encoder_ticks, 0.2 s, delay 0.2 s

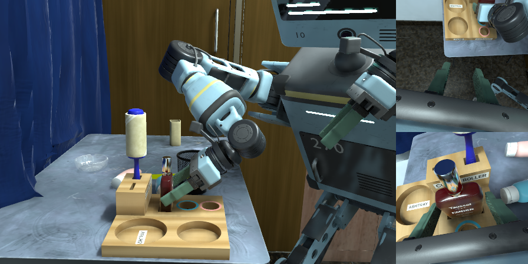R joints 146 21 -122 116 -121 100 -42, 560 -198 57, 58 -56 -59, -70 -72 0, 80. L joints 146 52 -81 126 103 -68 19, 455 105 227, 30 -51 -80, -86 -51 0, 42. Torso joints 249. Base. Camera 1033 373 373, -68 -69 -24, -72 69 3
3709,2291,664,3362,677,3186,1571,80,3710,2643,1130,3486,3222,1279,2268,42,249,0,0,2048

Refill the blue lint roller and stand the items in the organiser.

3770,2282,733,3395,764,3242,1557,80,3710,2643,1130,3486,3222,1279,2268,42,249,0,0,2048
